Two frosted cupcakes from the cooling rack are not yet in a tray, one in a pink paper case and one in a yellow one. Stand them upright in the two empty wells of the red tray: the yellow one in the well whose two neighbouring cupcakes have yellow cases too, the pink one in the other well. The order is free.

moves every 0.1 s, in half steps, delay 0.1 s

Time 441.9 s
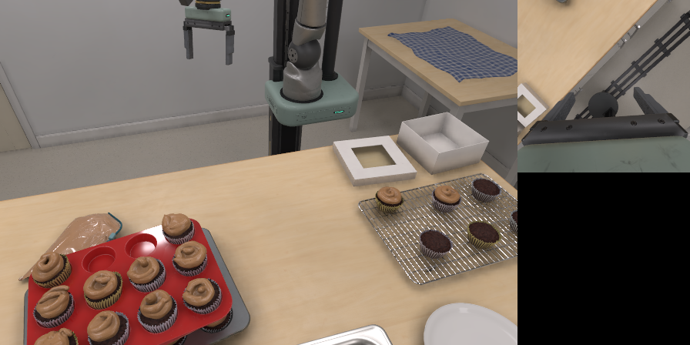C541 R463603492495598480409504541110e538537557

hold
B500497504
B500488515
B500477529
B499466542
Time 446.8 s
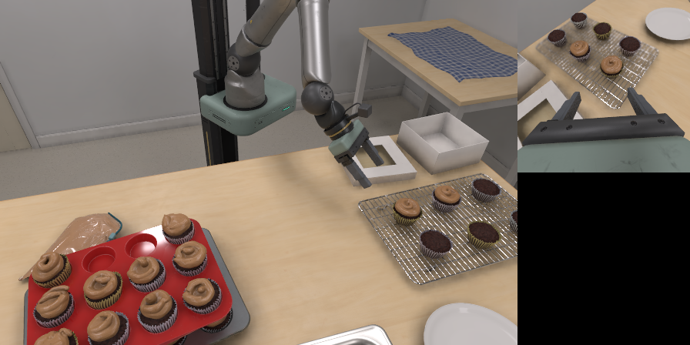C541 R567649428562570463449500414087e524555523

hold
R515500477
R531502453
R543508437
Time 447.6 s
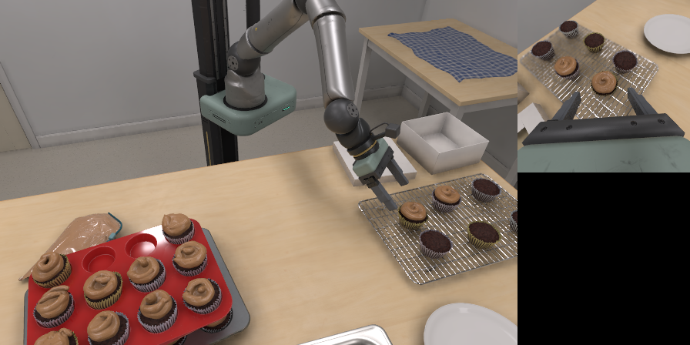C541 R580653412561570464449500414087e532567513

R534536478e521540479
R525528484
R520520487
R510510493
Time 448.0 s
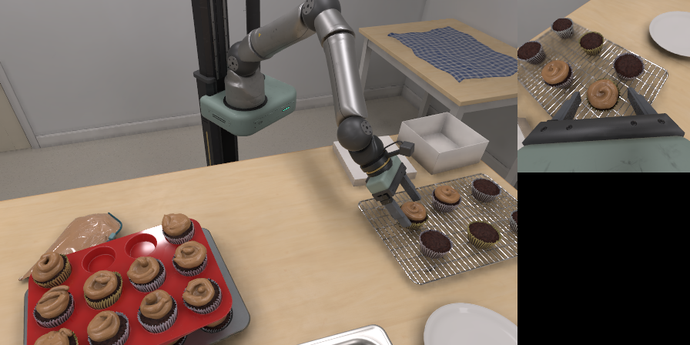C541 R587660407562570463449500414087e537576508

R503502500
hold
R500500500500500500469
hold
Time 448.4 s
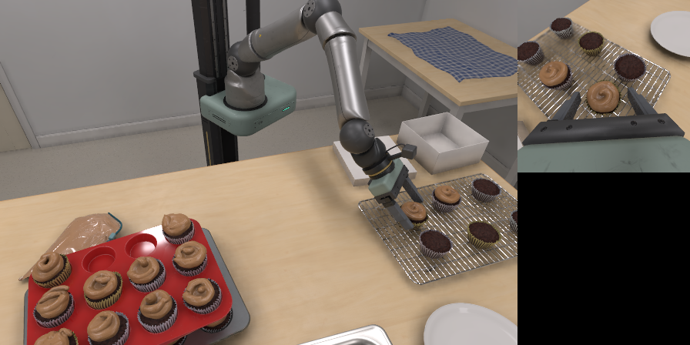C541 R588661407562569463449500414087e538578507

hold
R500502500500500500497
hold
hold
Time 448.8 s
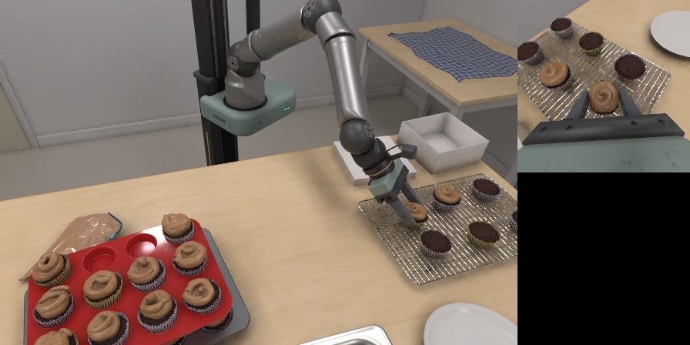C541 R588661407562569463449500414054e538578507

R498496499
R498476499
R497454500
R494436501
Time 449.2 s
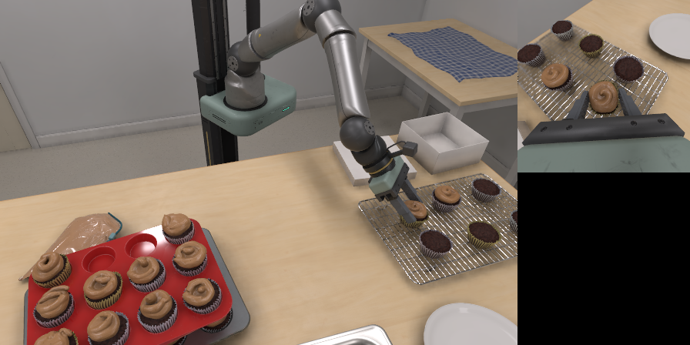C541 R587658406562570463449500414054e537577508

R491430498
R485434496
R484444495
R490468497
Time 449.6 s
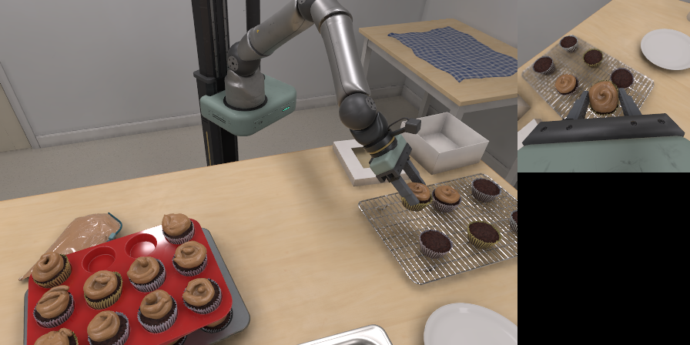C541 R585643406562569463449500414054e534571511

hold
R500500500
hold
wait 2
R470488497500506500500
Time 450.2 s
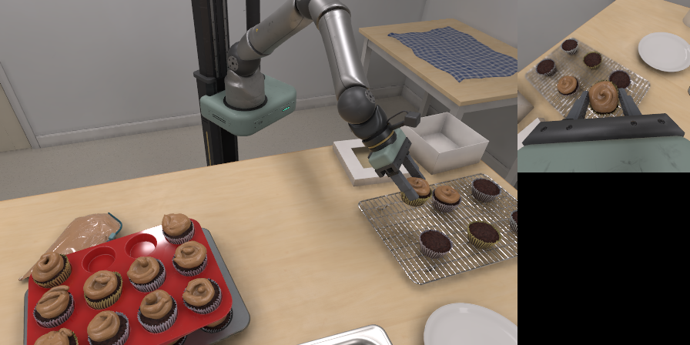C541 R584641406562570463449500414054e533569511

R436476491500512500500e485476513
R410468489500518500500
R402470490500522500500
R393472488500526500500
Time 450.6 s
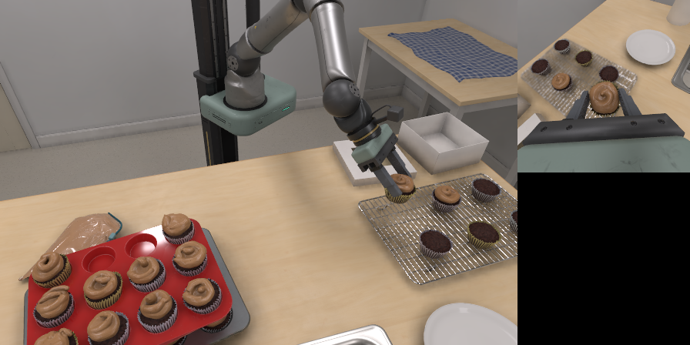C541 R572636404558570458442500419054e530565514

R390474486500528500500
R391480487500530500500
R389482488500530500500e482480514
R390486486502532501500
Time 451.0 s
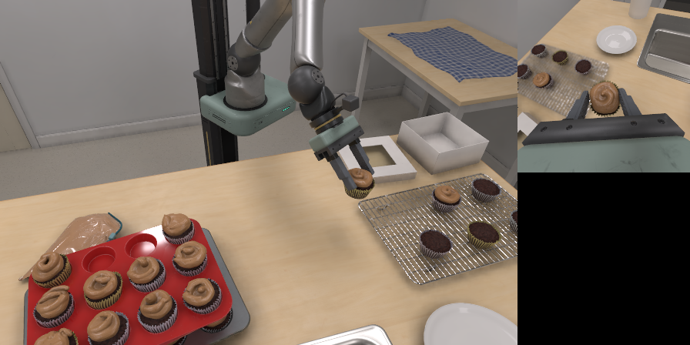C541 R547631402548569446426500433054e522558518

R390490486502534501500
R386492488500534500500
R386496488500534500500
R387498486499536502500
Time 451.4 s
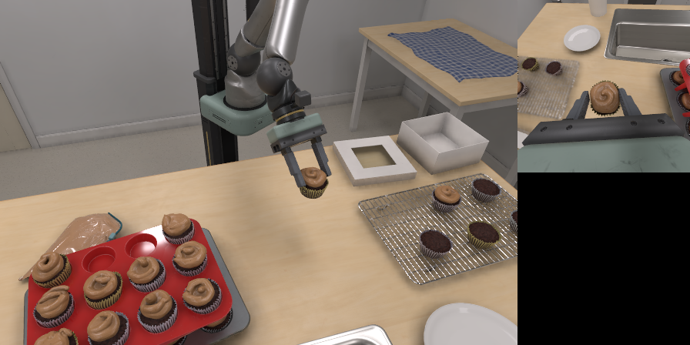C541 R522628399534569436411500454054e518554519

R386500488499536502500
R386500491500536500500e497508488
R386500491500534500500
R387500489500534500500
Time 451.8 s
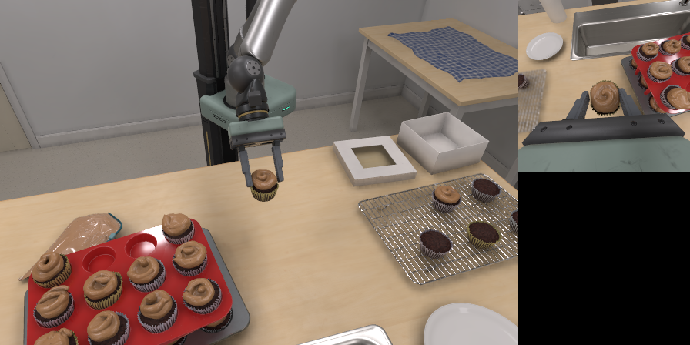C541 R496628396515569429402500480054e516555517

R385498490500534500500
R386500491502532501500
R388500492502530501500
R388500492499530502500
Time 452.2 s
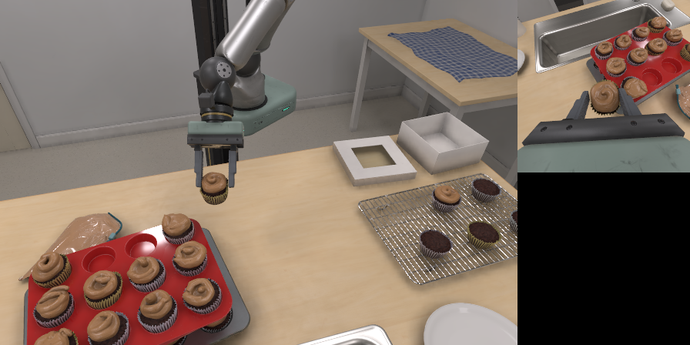C541 R471628394496570428400500505054e514558511

R389500493499528502500e489528459
R398500492500524500500
R408500492500520500500
R418500495499516502500
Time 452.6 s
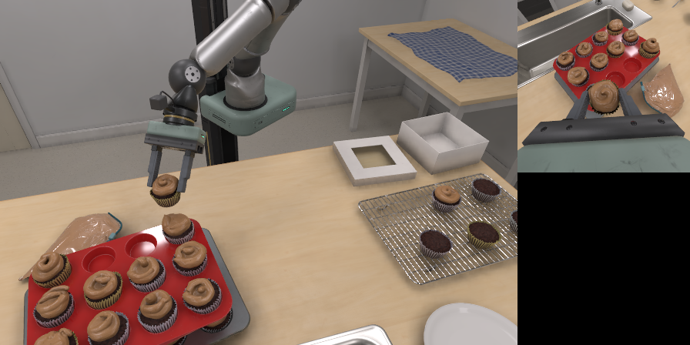C541 R447628392482570431403500526054e511564502

R437498497500512500500
R466500499500506500500
hold
hold
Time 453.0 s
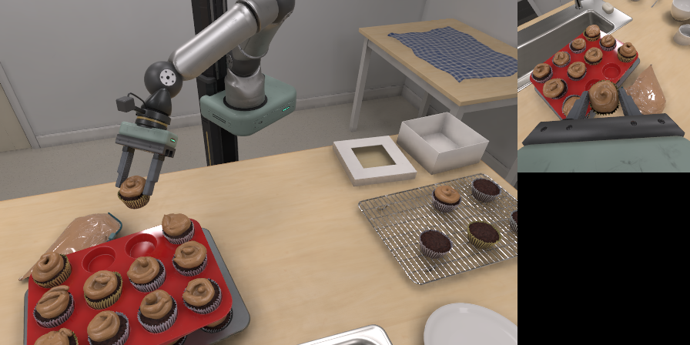C541 R433628391475570433406500534054e506567497

hold
hold
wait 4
R496500495
R482500474
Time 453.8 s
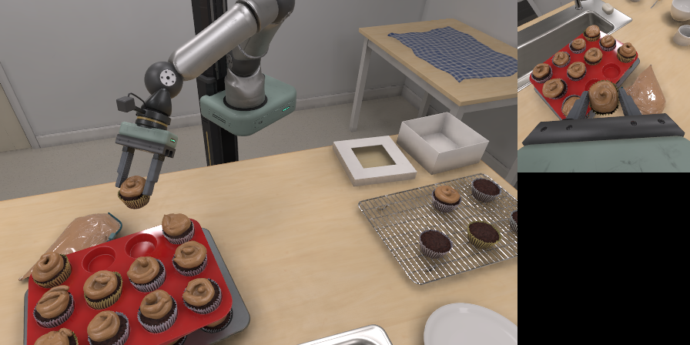C541 R433628391475569433406500534054e506567497

R468500450
R454502429
R448504420
R450522424
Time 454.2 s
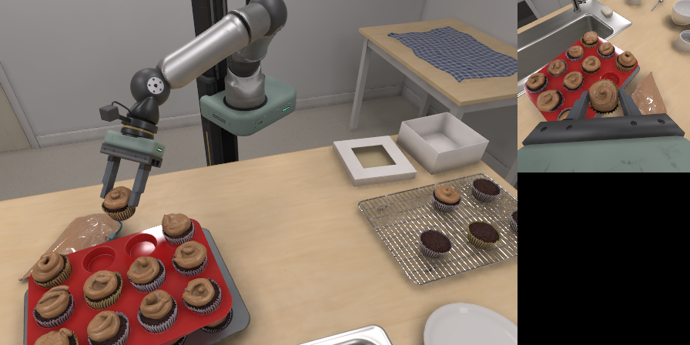C541 R426628381475570433406500534054e499574489

R459538436e445570453
R473552457e463558466
R484560475e479540479
R493554490
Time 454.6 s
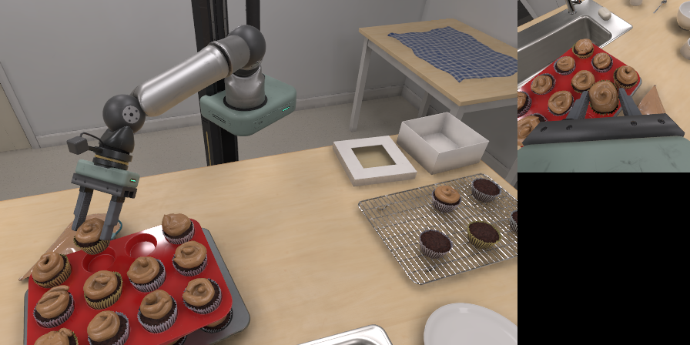C541 R417636367475570433406500534054e487589478

R498546496
R500536500
R499528502500500500518
R500514500
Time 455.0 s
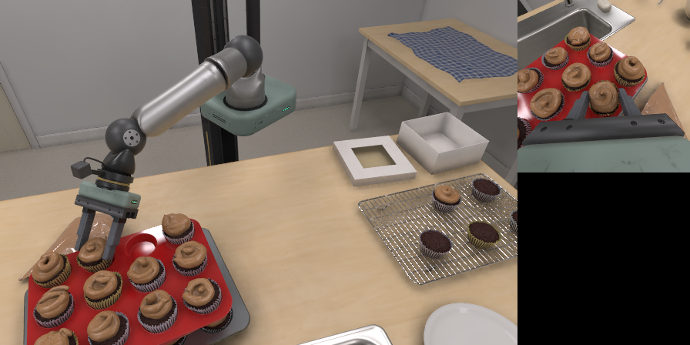C541 R416646366475570433406500534054e486593476

R500504500
hold
hold
hold
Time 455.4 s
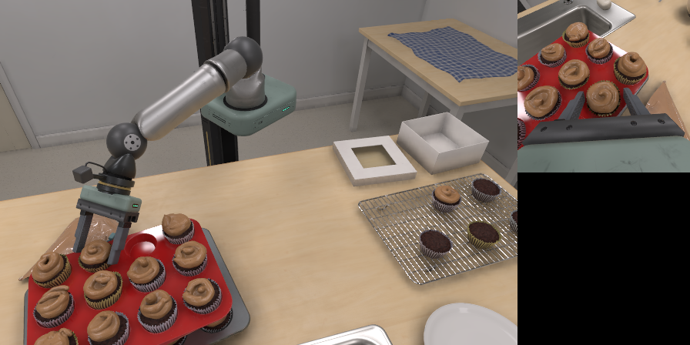C541 R416648366475570433406500534072e486594476

hold
R502470507
R506440515
R515418524500498500500
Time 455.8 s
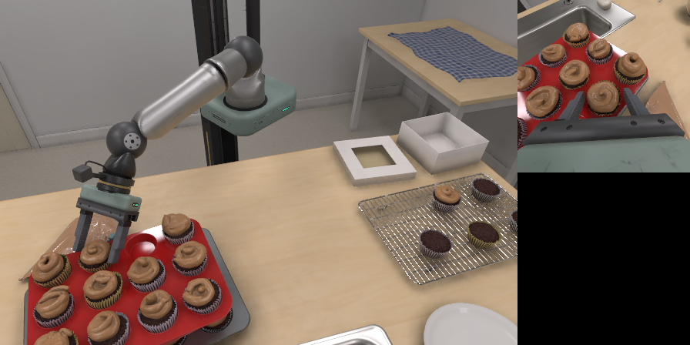C541 R416646366475570433406500534072e487592477

R525412527500496500500e526450528
R550424533500492500500e544448534
R578452537501490498500e556444543
R593478536503488500500e559448548
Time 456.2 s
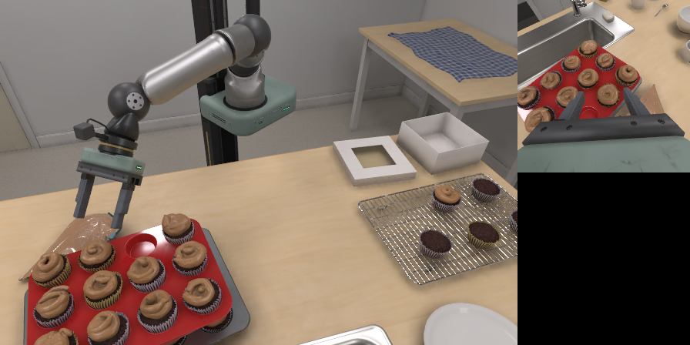C541 R423628373478569432405500531072e493581483

R599496535503486500500e559454548
R603504534503484500500e555460550
R603504534503484500500e549462551
R604504535503482500500e544464551
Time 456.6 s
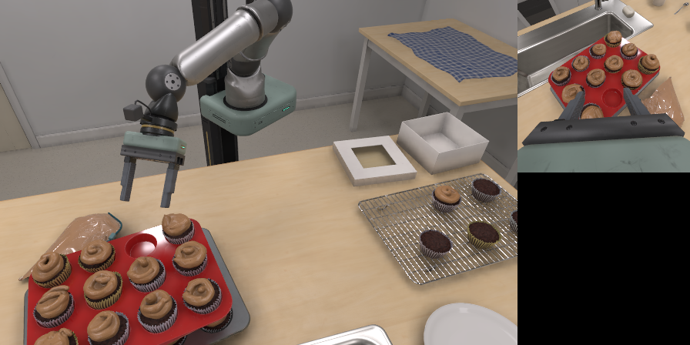C541 R445625381485570430402500521072e506570494

R604504535501482498504e538466552
R604504535501482498500
R604502535503480500500
R604504535503480500500
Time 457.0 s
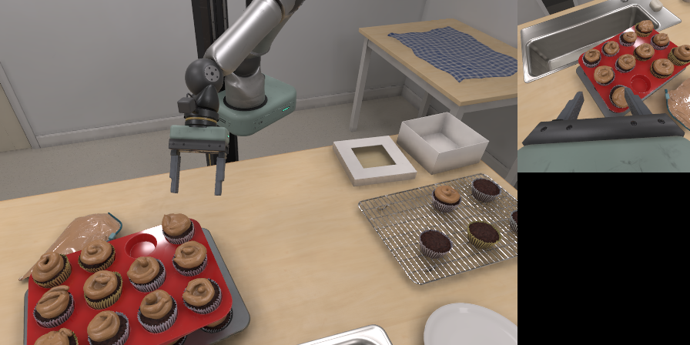C541 R468626389495571430400500507076e515562506

R603504536503480500503
R603504536503480500500
R606504536502478501500e524484544
R604504535502478501500
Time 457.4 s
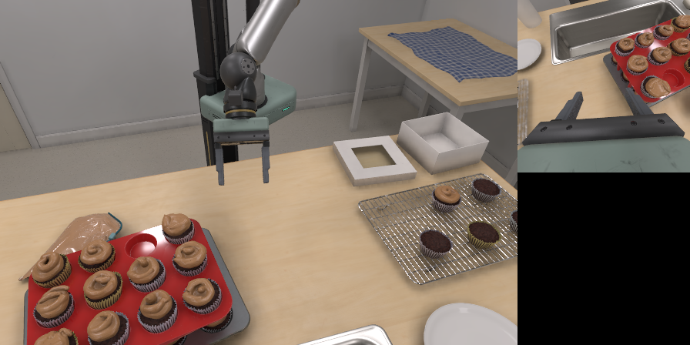C541 R492627397506572431400500491079e519556517

R603504536503480500504
R603502536503480500500
R605504538503478500500
R603504536503478500500
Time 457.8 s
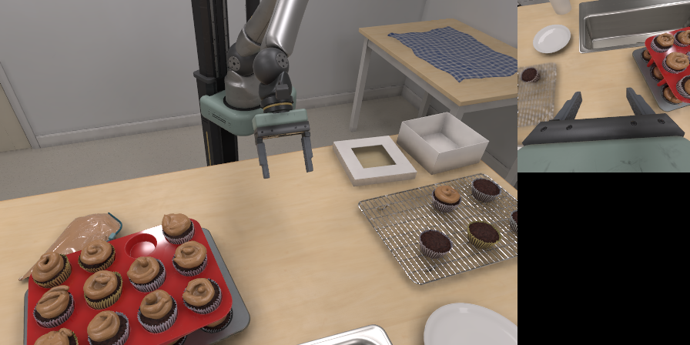C541 R515628405517573434403500475083e523553527

R603504536502480501503
R606504536502480501500
R603506536503480500500e525504524
R602508535503480500500
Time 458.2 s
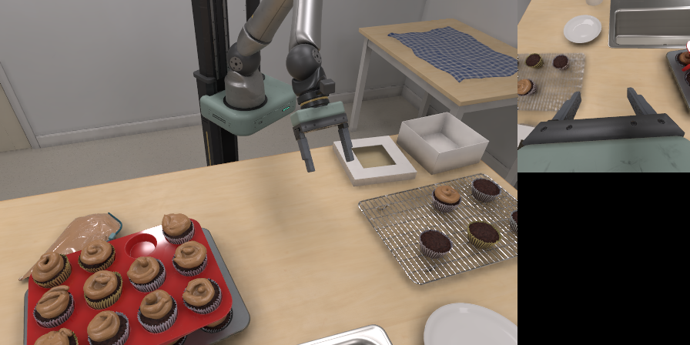C541 R539629413526574438408499460086e526552533

R604510535502480501500
R604512532502482501500
R604514532502484501500
R604520529502484501500
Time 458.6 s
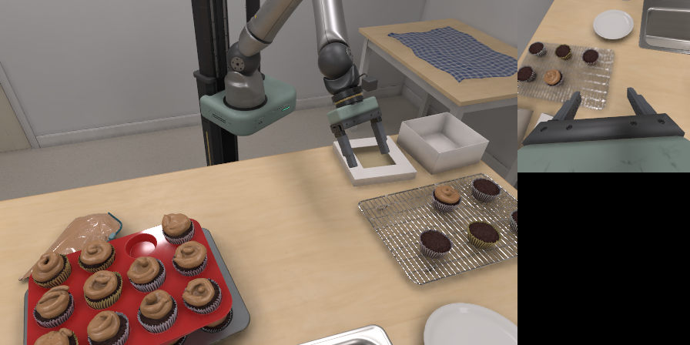C541 R562631421535575444415500447086e532554537

R602524528500484500500
R599530523500484500500
R594534519502486501500
R583536513503488500500
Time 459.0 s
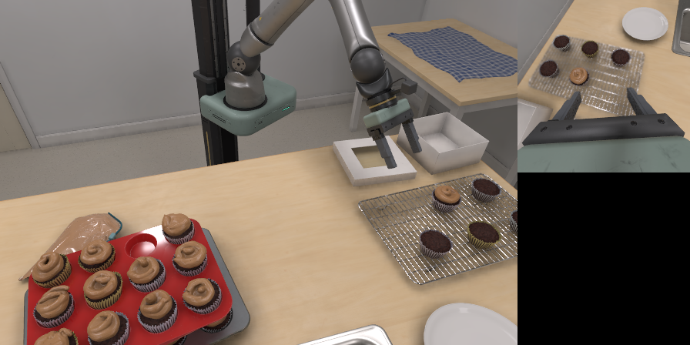C541 R585636427541576449422499437086e540559538

R571538509501490498500e534536491
R554536501500494500500
R543532500500496500500
R523516500
